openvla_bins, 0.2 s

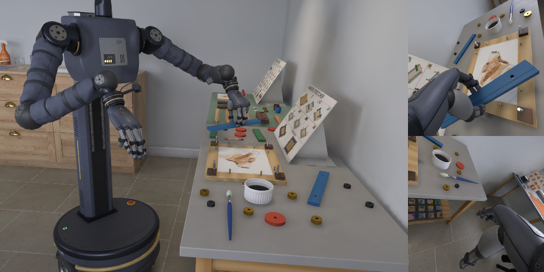R -225 40 1019, -4 95 31, 71 24 -66, 96, tips 15 -12 123, 21 106 124, 4 106 125, -13 107 122, -28 104 102. L 134 -57 1406, -4 95 31, -56 -28 78, 31, tips 15 -23 124, 24 -69 125, 7 -69 125, -10 -41 58, -21 -40 52. Base. Camera 501, 4 -95 -31

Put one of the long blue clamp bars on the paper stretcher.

128 128 128 128 128 128 255 128 128 128 128 128 128 128 128 128 128 128 128 128 128 128 113 130 101 129 85 113 42 128 128 128 128 128 128 128 128 128 128 128 128 128 128 128 128 128 128
